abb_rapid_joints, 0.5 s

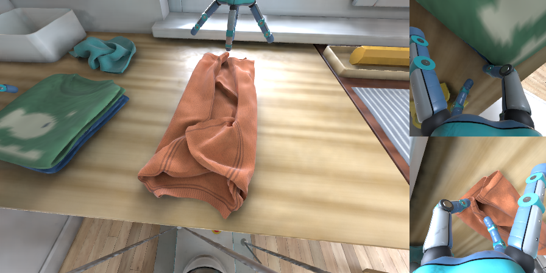R joints 78 16 -69 51 77 -84 -119, 563 -65 65, 0 0 -100, -98 22 0, 39, tips 0 -26 123, 96 0 109, 0 26 124, -96 0 108. L joints 61 94 -93 125 -104 54 -59, 305 426 32, -1 0 -100, -29 -96 0, 28, tips 0 21 123, 96 0 109, 0 -21 123, -93 0 111. Torso joints 400. Base. Head 0 56. Camera 148 0 239, 56 0 -83, 0 -100 0
T_ROB_R: MoveAbsJ [77.9,15.7,-68.8,50.6,76.6,-83.9,-118.9], vmax, fine, tool0;
T_ROB_R: g_MoveTo 38.7;
T_ROB_R: Set_thumb [0.0,-26.2,123.4];
T_ROB_R: Set_index [96.3,0.0,108.6];
T_ROB_R: Set_middle [0.0,25.9,123.7];
T_ROB_R: Set_ring [-96.1,0.0,108.5];
T_ROB_L: MoveAbsJ [60.8,94.1,-93.4,125.2,-104.4,53.8,-58.6], vmax, fine, tool0;
T_ROB_L: g_MoveTo 28.3;
T_ROB_L: Set_thumb [0.0,20.6,122.9];
T_ROB_L: Set_index [96.1,0.0,108.6];
T_ROB_L: Set_middle [0.0,-21.0,123.1];
T_ROB_L: Set_ring [-93.1,0.0,111.3];
Set_torso [399.7];
Set_base [0.0,0.0,0.0];
Set_head [0.1,56.0];

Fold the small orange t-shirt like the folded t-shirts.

T_ROB_R: MoveAbsJ [77.7,15.6,-68.9,50.8,76.4,-83.7,-118.7], vmax, fine, tool0;
T_ROB_R: g_MoveTo 38.8;
T_ROB_R: Set_thumb [0.0,-25.8,123.4];
T_ROB_R: Set_index [96.0,0.0,108.9];
T_ROB_R: Set_middle [0.0,26.0,123.6];
T_ROB_R: Set_ring [-96.8,0.0,108.1];
T_ROB_L: MoveAbsJ [61.2,94.8,-93.0,125.6,-103.4,54.3,-58.8], vmax, fine, tool0;
T_ROB_L: g_MoveTo 28.9;
T_ROB_L: Set_thumb [0.0,21.0,123.1];
T_ROB_L: Set_index [96.3,0.0,108.4];
T_ROB_L: Set_middle [0.0,-20.9,123.1];
T_ROB_L: Set_ring [-96.4,0.0,108.1];
